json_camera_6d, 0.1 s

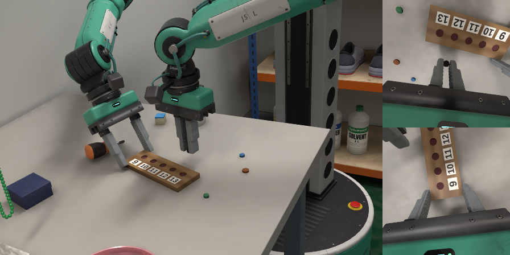R -116 54 919, 45 89 7, -69 39 -61, 59. L -4 35 874, 10 89 44, -77 -21 61, 11. Camera 463, -10 -89 -45
{"right": {"position": [-0.116, 0.054, 0.919], "rotation": [0.570, -0.226, -0.790, -0.688, 0.394, -0.609], "gripper": 0.059}, "left": {"position": [-0.004, 0.035, 0.874], "rotation": [-0.633, 0.398, -0.665, -0.768, -0.209, 0.606], "gripper": 0.011}}

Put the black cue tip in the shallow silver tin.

{"right": {"position": [-0.116, 0.054, 0.919], "rotation": [0.569, -0.228, -0.790, -0.688, 0.393, -0.610], "gripper": 0.049}, "left": {"position": [0.003, 0.012, 0.921], "rotation": [-0.632, 0.399, -0.664, -0.768, -0.209, 0.605], "gripper": 0.008}}
